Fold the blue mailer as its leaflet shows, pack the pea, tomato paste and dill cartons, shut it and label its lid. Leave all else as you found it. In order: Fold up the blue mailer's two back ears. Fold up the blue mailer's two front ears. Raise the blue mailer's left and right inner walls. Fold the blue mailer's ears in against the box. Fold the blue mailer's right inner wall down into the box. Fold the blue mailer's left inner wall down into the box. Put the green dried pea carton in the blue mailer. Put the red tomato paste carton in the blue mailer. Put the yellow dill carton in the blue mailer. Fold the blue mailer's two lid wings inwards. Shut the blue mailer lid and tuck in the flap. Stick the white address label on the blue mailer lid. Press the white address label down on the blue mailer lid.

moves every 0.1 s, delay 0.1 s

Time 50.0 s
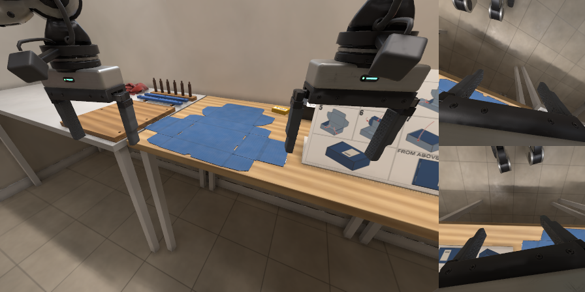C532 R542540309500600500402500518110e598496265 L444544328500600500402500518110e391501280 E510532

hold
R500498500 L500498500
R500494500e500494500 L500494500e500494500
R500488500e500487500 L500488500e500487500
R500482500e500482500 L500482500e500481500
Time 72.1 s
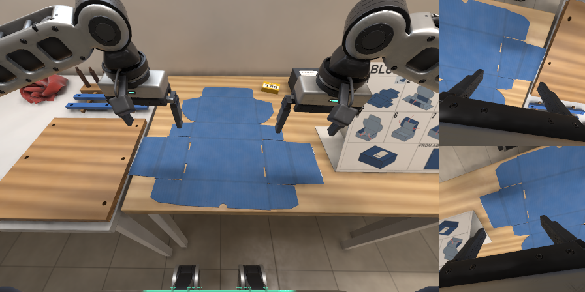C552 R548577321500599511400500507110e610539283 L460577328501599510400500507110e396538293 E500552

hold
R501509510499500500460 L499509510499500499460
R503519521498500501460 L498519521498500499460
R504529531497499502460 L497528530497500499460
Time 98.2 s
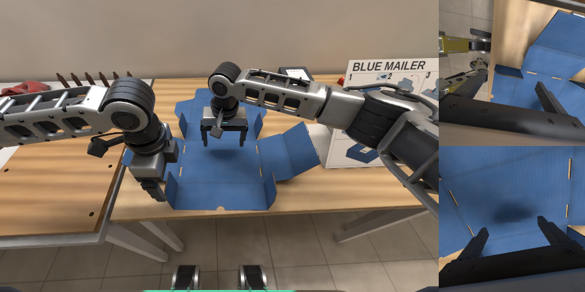C552 R502610338500600500400500501100e566552305 L467597303500600500501500600100e396547291 E500552

R500509500 L501511500504499500500
R501519500 L501522501508500500500
R501522499 L501527501510500500500
R500520499 L501524501510500500500
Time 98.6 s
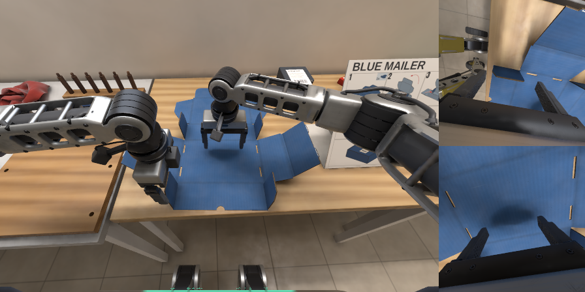C552 R503615338500600500400500501100e566555304 L467604303500600508501492600100e396551289 E500552

R499517500e497504499 L501513504507500500500
R500515500 L501500508
R500512500 L501487511503500500500
L500479514505500500500
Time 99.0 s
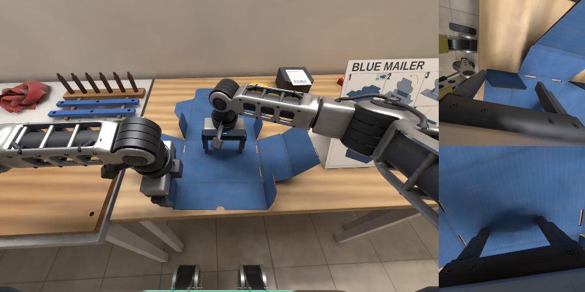C552 R502619339500600500400500501100e565556304 L468607305500599517501483599100e396552290 E500552

L499478518507500500500
L499481520507500500500
R501512499 L500485523506500500500
L500488525506500500500
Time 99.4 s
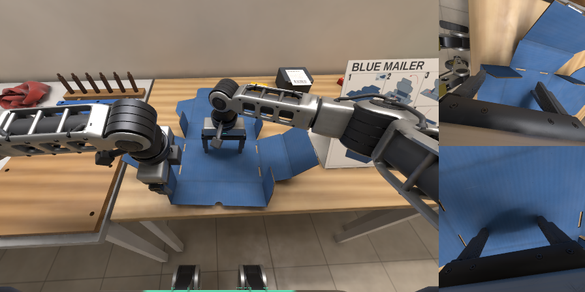C552 R502619339500600501400500501099e565556304 L468599311500597525501475597101e396548291 E500552

L500492526506499500500
L499496527505499500500
L499500528504500500500
L499504528504500500500e501497502
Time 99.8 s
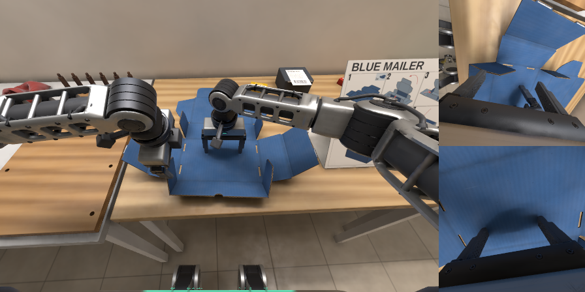C552 R502619339500600501400500501099e565556304 L468594320500596529501471596100e397546293 E500552

L499509527
L499513525
L499515518502500500500
R501509499 L499516511
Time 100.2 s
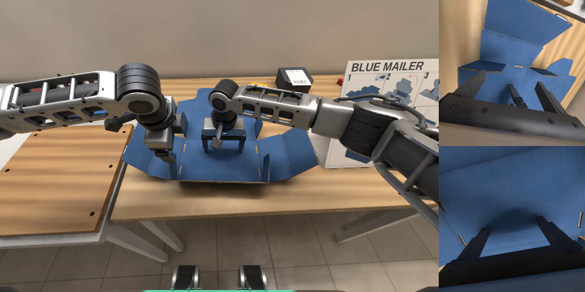C552 R502619339500600501400500501099e565556304 L468594331500595531501469595099e399545294 E500552

R501496499 L499515504
R503480499498499500460 L499514500
R512465503496500500460
R522461505493500500461
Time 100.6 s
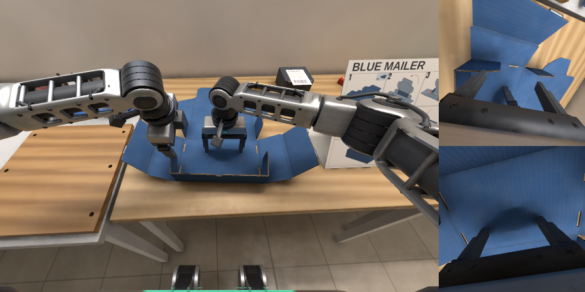C552 R503614338500600499400500501069e567553305 L468595333500595532501468595098e399545294 E500552

R528463508491500500500
R530466511491500500500
R531477520492500500500
R532488529492500500500
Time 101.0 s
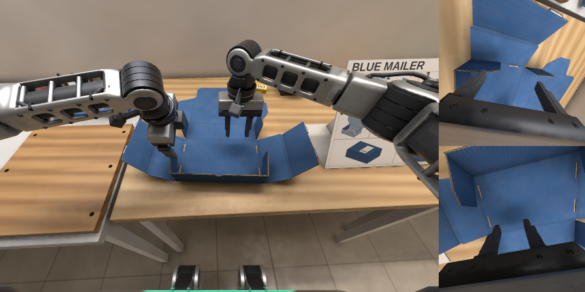C552 R516598342500599487400500501046e573546305 L468595333500595532501468595098e399546294 E500552

R531495534493500500500
R530498534494500500500
R525501528495500499500
R517504521497500499500
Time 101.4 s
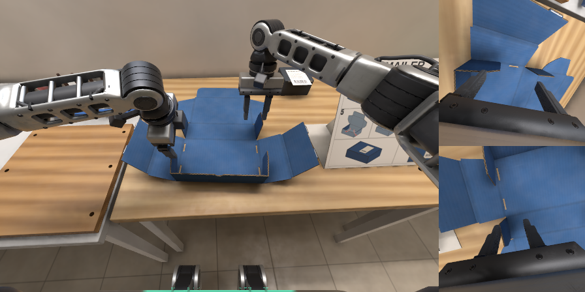C552 R530596356499597476400499501046e566542308 L468595333500595532501468595098e399546294 E500552

R509504511
R503502504
hold
R500500501500500500500
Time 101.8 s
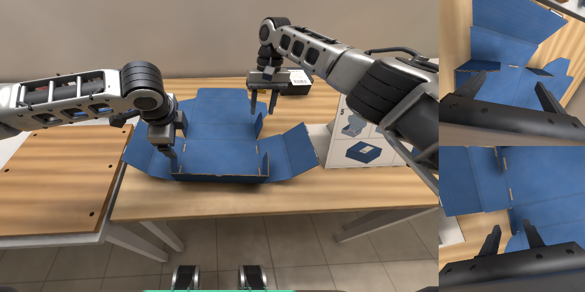C552 R533597360500597474400500501046e562541308 L468595333500595532501468595098e399546294 E500552

hold
hold
R499501501
hold
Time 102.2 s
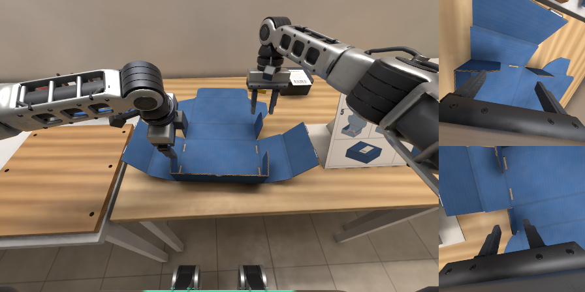C552 R533597360499597474400500501046e562541308 L468595333500595532501468595098e399546294 E500552

R500507499 L499513499
R501517496500502500500 L499513502
R501525494 L499513505
R499527494500501500500 L499512506
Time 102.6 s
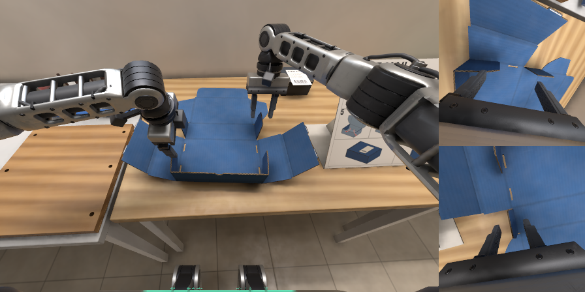C552 R533603358499597474400500503046e564545307 L468596334500595532501468595099e399546294 E500552

R497521495500501500460 L499510505
R496510498500500500460
R496503500500500500460
R497500500500500500488
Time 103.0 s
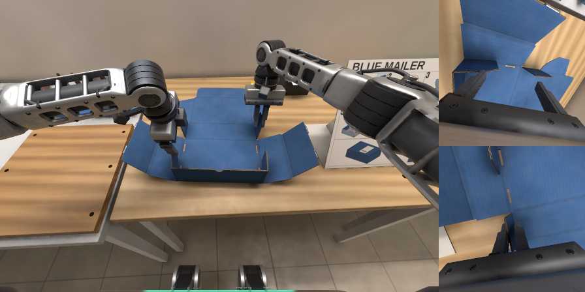C552 R532608357499597474400500503003e564548307 L468596336500595532501468595099e400546295 E500552

R499500499504500499500e512497499
R500499497511500499500
R500499494516500500500
R501500493518500500500
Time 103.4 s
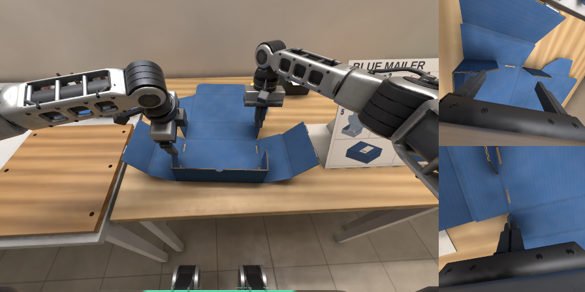C552 R532608355500599488400500503002e575547304 L468596336500595532501468595099e400546295 E500552

R500501492518500499500
R500501492519500499500
R500502492519500500500
R501503492518500500500
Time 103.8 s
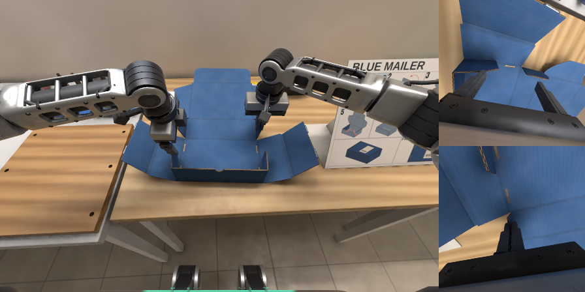C552 R531607352501599516400500504002e588549299 L468596336500595532501468595099e400546295 E500552

R500505491517500499500
R500507489514500499500
R500509487509500500500
R500513485503500500500e507504494
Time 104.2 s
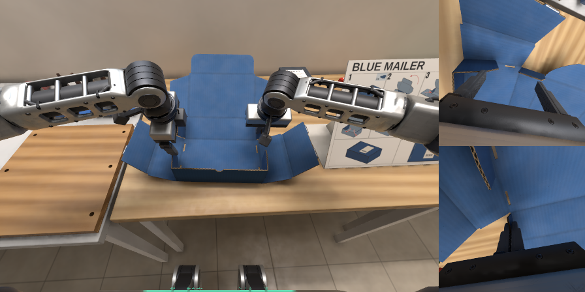C552 R531607348501592538400500504002e594551294 L468597336500595532501468595099e400546295 E500552

R499517483
R499522481496499500500
R499527480
R500533479
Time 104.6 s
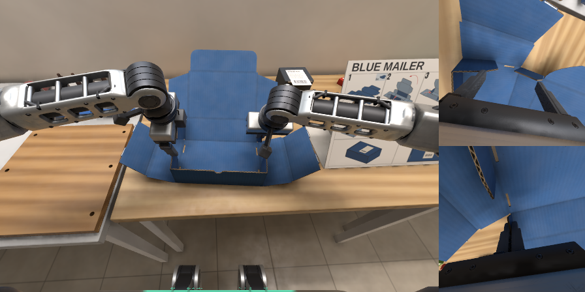C552 R531608344502590544400500504003e597551293 L468597336500595532501468595099e400546295 E500552

R500536481
R500536485
R500532491
R501527495
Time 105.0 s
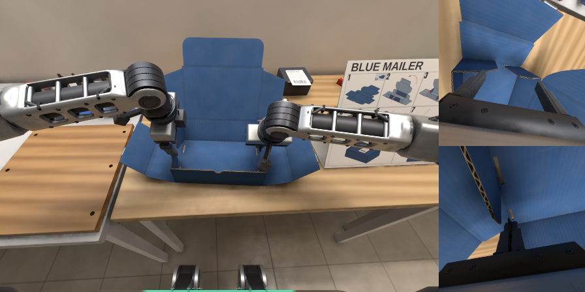C551 R531613339502591542400500504003e597554292 L468597336500594533501467594099e400546295 E500552

hold
hold
R501519501
hold
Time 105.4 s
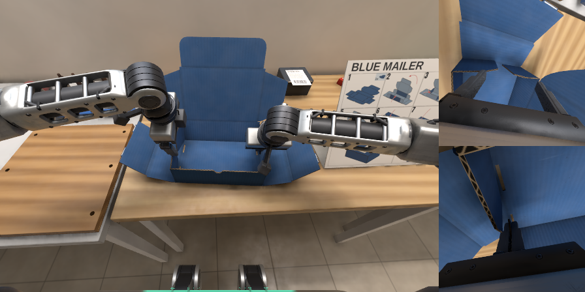C552 R531614338501591542400500504003e597555291 L468597336500594533501467594099e400546295 E500552

hold
R501522501 L500510499495501500497
R501525501 L500512498490501500493
L499514498488501500500
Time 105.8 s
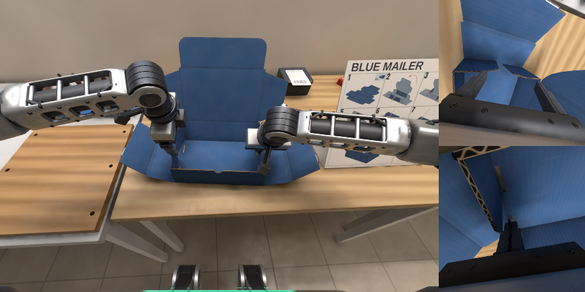C551 R531615338501591542400500504003e597555291 L468598336500597526502474596091e401546296 E500552

R502521500 L499514498488501500497
L499514496488502500500
R502517500494500500519 L499513496488502501500
R502512501 L499512496492501501500
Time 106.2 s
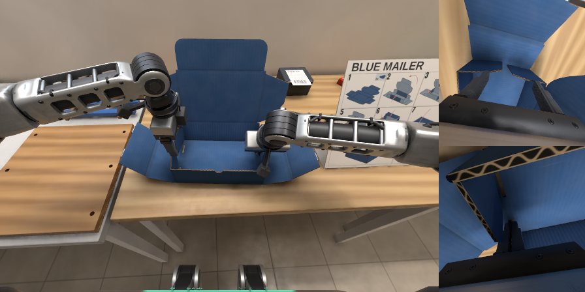C552 R530618337501591541400500503019e597556290 L468600334501600509504491600089e404547297 E500552

R503498502 L499510497497500500493
R503480502 L498511497497500500500
R501462500e505480504 L497511496495500500493
R501455499 L497512494493500501500
